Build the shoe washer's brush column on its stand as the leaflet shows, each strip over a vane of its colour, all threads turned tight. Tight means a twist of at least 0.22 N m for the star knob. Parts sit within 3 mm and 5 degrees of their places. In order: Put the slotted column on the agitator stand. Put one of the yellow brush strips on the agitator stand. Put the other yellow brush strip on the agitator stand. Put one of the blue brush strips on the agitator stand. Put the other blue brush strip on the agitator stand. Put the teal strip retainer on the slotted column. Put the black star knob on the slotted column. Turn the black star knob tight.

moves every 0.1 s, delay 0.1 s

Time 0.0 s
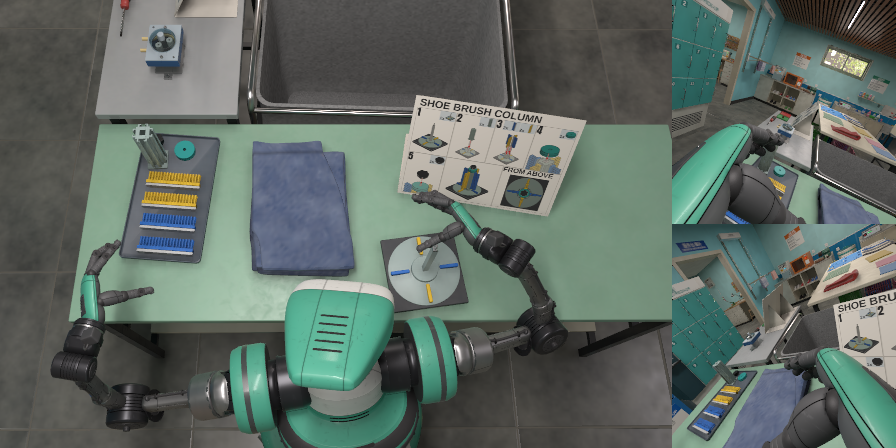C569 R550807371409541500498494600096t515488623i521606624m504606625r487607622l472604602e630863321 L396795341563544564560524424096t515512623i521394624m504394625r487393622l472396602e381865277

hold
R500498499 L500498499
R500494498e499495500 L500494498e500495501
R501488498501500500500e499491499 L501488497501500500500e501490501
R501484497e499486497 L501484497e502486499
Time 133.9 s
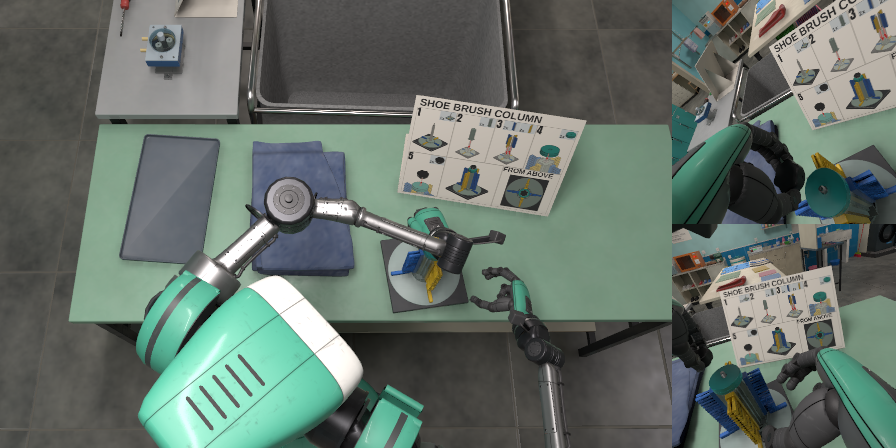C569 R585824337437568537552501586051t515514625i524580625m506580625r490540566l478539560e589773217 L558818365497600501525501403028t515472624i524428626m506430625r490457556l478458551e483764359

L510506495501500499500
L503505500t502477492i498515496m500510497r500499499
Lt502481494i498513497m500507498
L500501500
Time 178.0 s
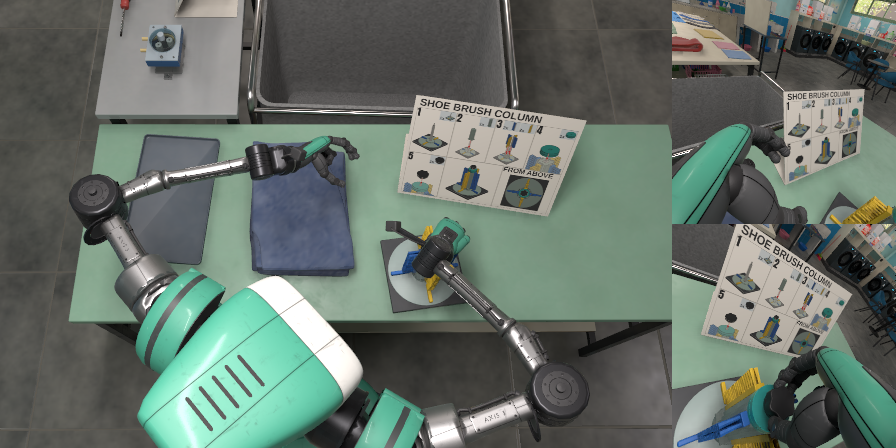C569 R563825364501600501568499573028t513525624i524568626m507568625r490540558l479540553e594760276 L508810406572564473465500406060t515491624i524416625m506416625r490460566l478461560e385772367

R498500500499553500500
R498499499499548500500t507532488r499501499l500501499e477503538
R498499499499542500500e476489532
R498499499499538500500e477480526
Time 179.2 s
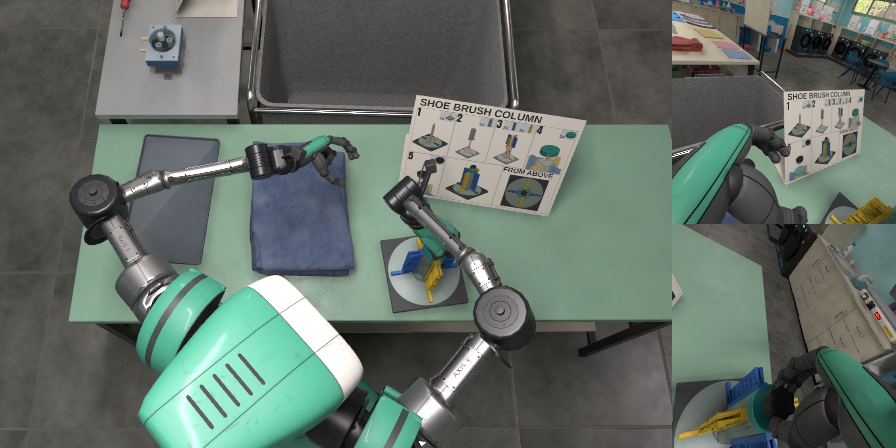C569 R562824364502600500587499450028t512525624i525568625m506568625r490543556l478542551e575752304 L508810406572564473465500406060t515491624i524416625m506416625r490460566l478461560e385773367

R499498500500508500500m499486495e493493504
R499498500500511500500
R499498500500513500500e494501506
R499498500500511501500
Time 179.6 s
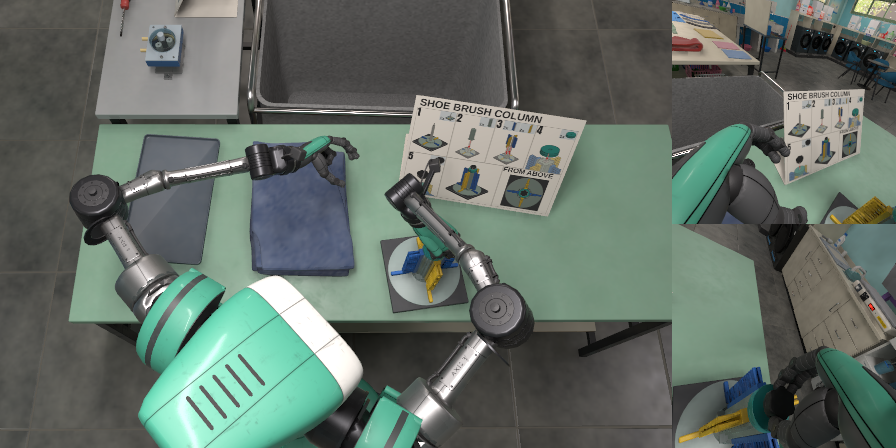C569 R562824364502600500582499443028t513525624i525568626m505568625r490543556l478542551e573750305 L508810406572564473465500406060t515491624i524416625m506416625r490460566l478461560e385773367

R499499500500506501500
R499498499500503500500t514526492
hold
Rt514526491
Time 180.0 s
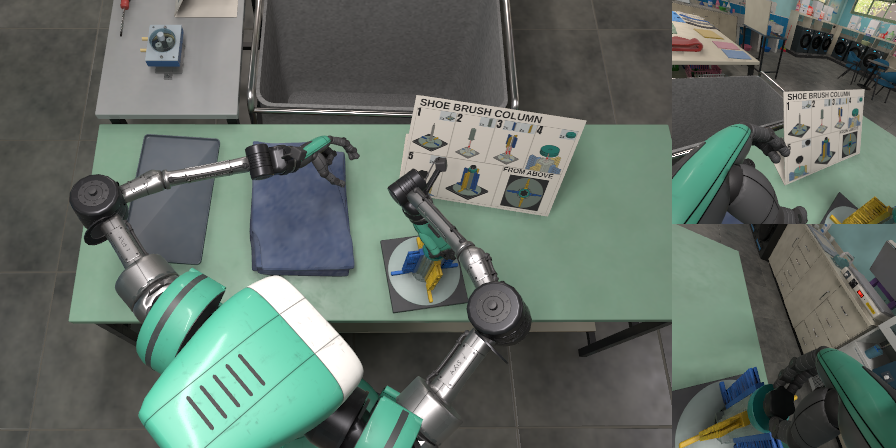C569 R562824364502600500576499435028t512525624i525568626m505568625r490543556l478542551e572751306 L508810406572564473465500406060t515491624i524416625m506416625r490460566l478461560e385773367

Rt508515497i498491498m500493498
Rt501501500i500499500m500499500
R499499500t500499500i500501500m500501500
R499499500500502500500t500499500i500501500m500501500
R499498500t500498500i499502500m500502500
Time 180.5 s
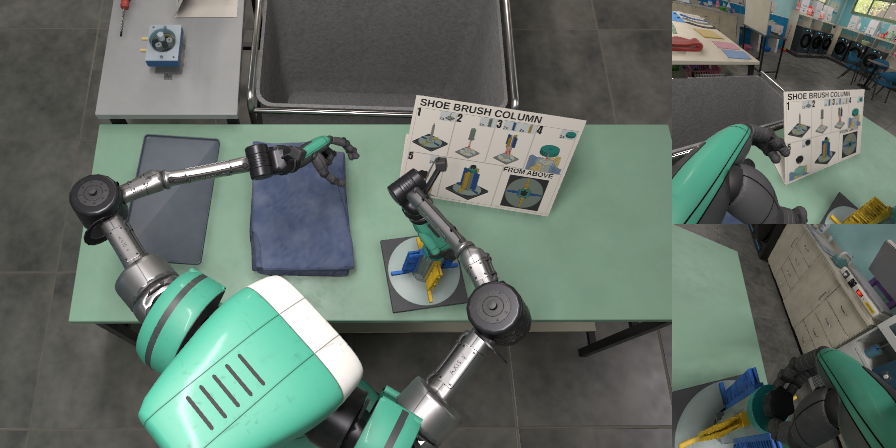C569 R562824364502600500576499435031t512523624i525570626m505570626r490543556l478542551e572751306 L508810406572564473465500406060t515491624i524416625m506416625r490460566l478461560e385773367

R499495500t500497500i499502500m500502500e497493500
R499490499500499500500t501493499i499507499m500508499r500499502l500499501e496487499
R500484499t502489500i499513499m501512500r500498506l501498505e496484497
R502481498501497501500t503488500i499513499m501512499r500499505l500498503e501485493
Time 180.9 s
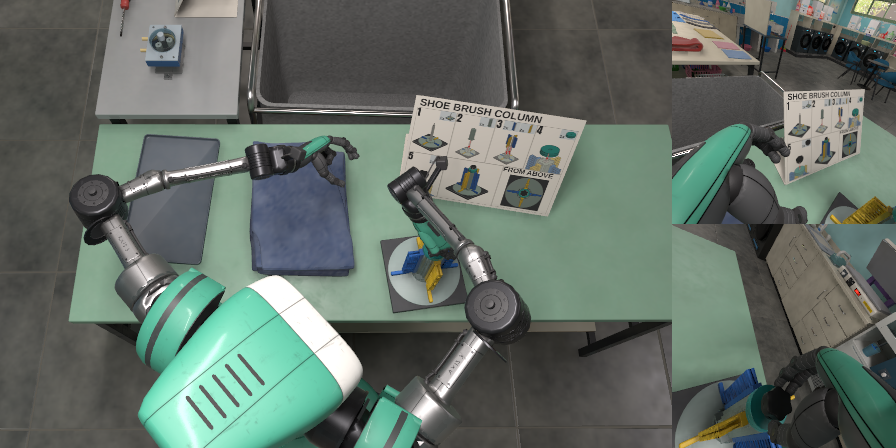C569 R562821364502600500576499435041t512519624i524574626m505575625r490542557l478542551e570746306 L508810406572564473465500406060t515491624i524416625m506416625r490460566l478461560e385773367

R507481497502494503500t502492501i500508500m501507500r500499503l501498505e508487487
R514482495505488505500i500502500r500498504l500500503
R520488491508482507500t501499500l500500503
R525492489511477508500l500500502
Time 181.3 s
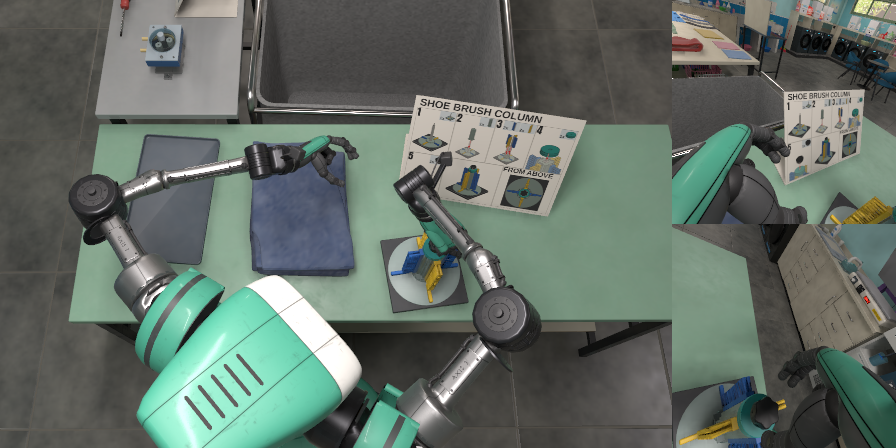C569 R566813362496600505584506446061t514509625i524585625m506584625r490540563l478540557e578741295 L508810406572564473465500406060t515491624i524416625m506416625r490460566l478461560e385773367

R529495487513474508500r500500502
R530497487514472508500l501500501
R530498486516472507500l501500501
R531497487518472505500r500501501
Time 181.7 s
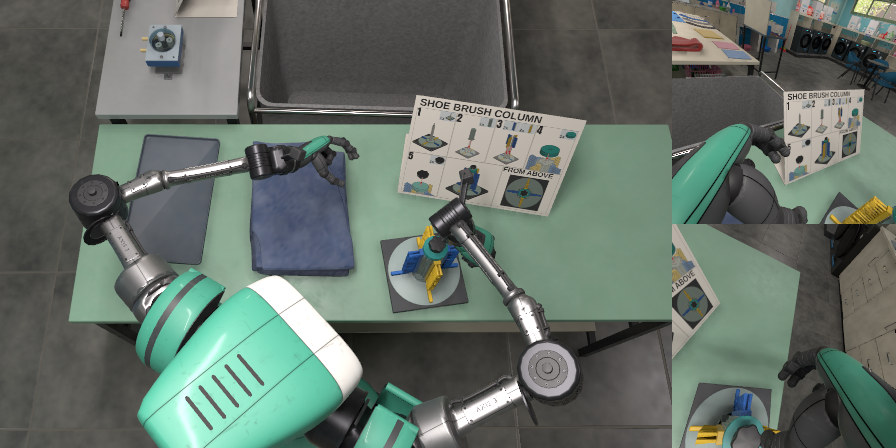C569 R576812358481597518595522479060t515509624i524584625m506584625r490539565l478539558e589743277 L508810406572564473465500406060t515491624i524416625m506416625r490460566l478461560e385773367

R531498487519473504500
R531498487520474504500
R531499487521475503500
R531499487523476502500
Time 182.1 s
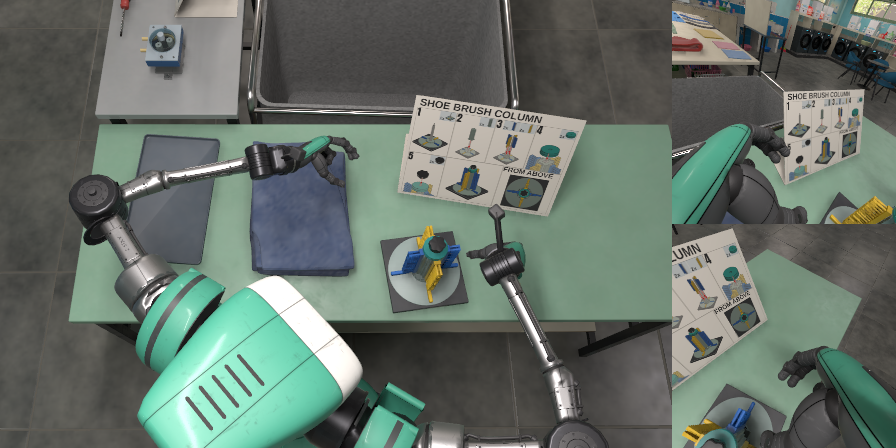C569 R590811352462586533591528531060t515509624i524584625m506584625r490540566l479539559e597758241 L508810406572564473465500406060t515491624i524416625m506416625r490460566l478461560e385773367

R531499487524476502500
R531499487524479501500
R529499489522483500500
R524500492518487500500
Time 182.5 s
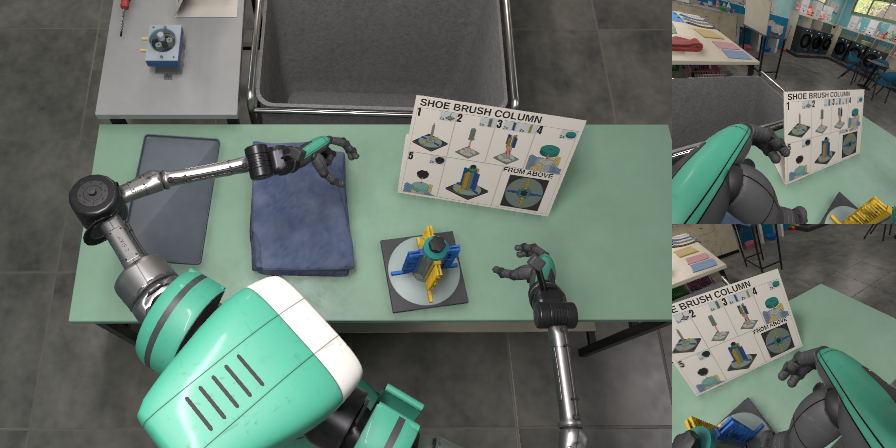C569 R601810347447573544574513567060t515509624i524584625m506584625r490540566l479539559e593768225 L508810406572564473465500406060t515491624i524416625m506416625r490460566l478461560e385773367

R517500495513491500500
R510500497508495499500
hold
hold
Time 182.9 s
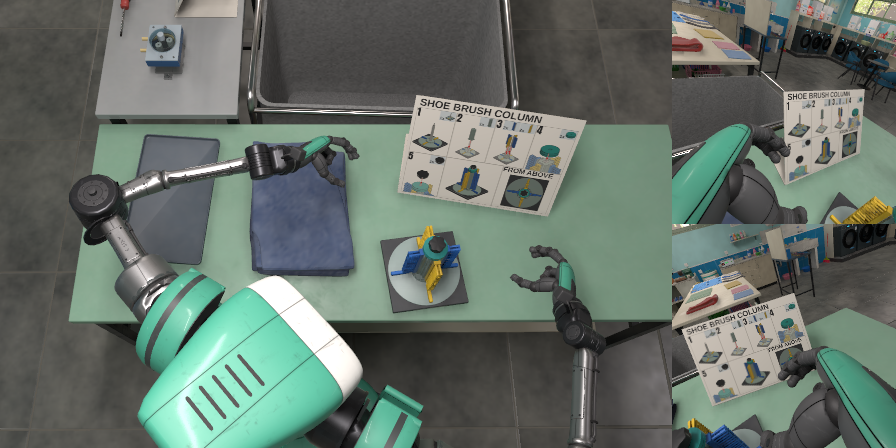C569 R607810345442565549565500576060t515509624i524584625m506584625r490540566l479539559e592769223 L508810406572564473465500406060t515491624i524416625m506416625r490460566l478461560e385773367

hold
R500500500
hold
hold
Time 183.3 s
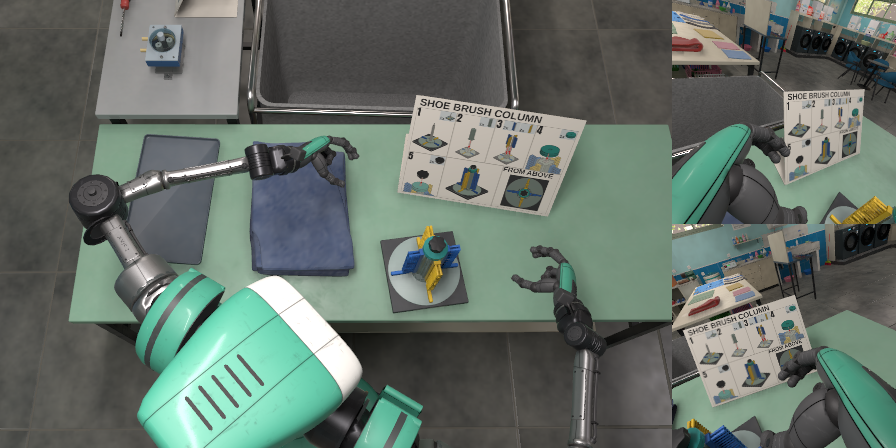C569 R607810345442565549565500576060t515509624i524584625m506584625r490540566l479539559e592769223 L508810406572564473465500406060t515491624i524416625m506416625r490460566l478461560e385773367

hold
hold
hold
hold
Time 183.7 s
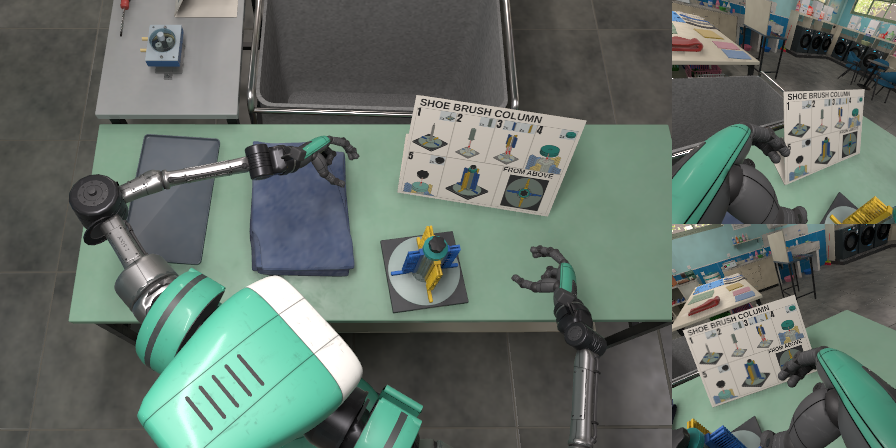C569 R607810345442565549565500576060t515509624i524584625m506584625r490540566l479539559e592769223 L508810406572564473465500406060t515491624i524416625m506416625r490460566l478461560e385773367

done
